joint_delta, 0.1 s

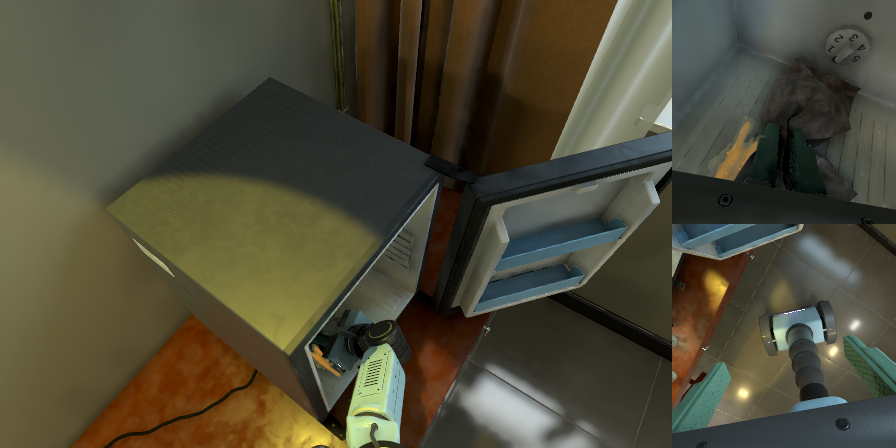R joints 115 5 -71 82 114 -112 86, 355 28 1310, 0 0 -100, 0 -100 0, 110. L joints 62 53 -98 72 -157 60 110, 537 540 837, 44 62 -65, 81 -58 0, 12. Torso joints 350. Camera 188 505 1785, 55 -4 -83, -17 -98 -6

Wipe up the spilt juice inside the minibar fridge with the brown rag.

R500498500498500500499500 L489499514489531556532495
